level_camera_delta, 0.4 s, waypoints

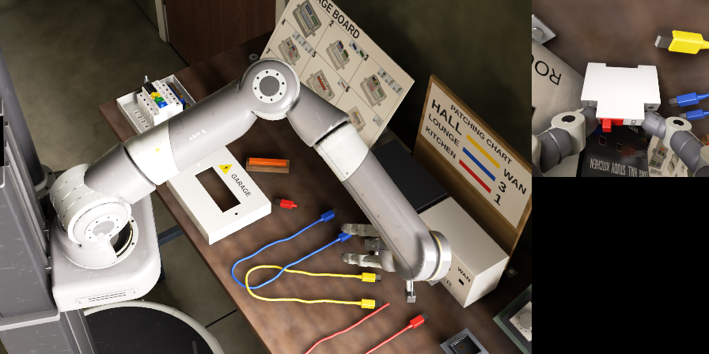R 276 1448 956, 0 79 61, -100 0 1, 40, tips 0 -33 176, 30 104 172, 0 30 177, -30 105 172. Camera 1521, 0 79 62, 100 0 0

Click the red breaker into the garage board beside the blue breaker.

R493443506500494500485t500512497i500492504m500483495r500492504
